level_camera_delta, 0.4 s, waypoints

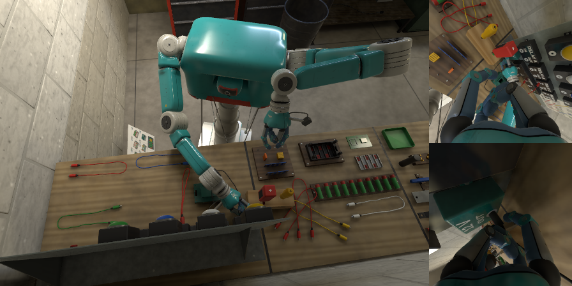R 133 938 117, 65 56 -52, 32 42 85, 0, tips 0 22 80, 16 0 123, 0 -7 98, -15 0 123. L 208 683 306, -1 79 -62, 26 -59 -76, 0, tips 0 -22 80, 16 0 123, 0 8 98, -15 0 123. Base. Camera 1860, 1 91 42, 100 -1 0

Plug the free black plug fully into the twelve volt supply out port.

R501501501t500501505i500500500m500490489r501500500 L500500500t500499505i499500499m500509489r500500500 B500500500
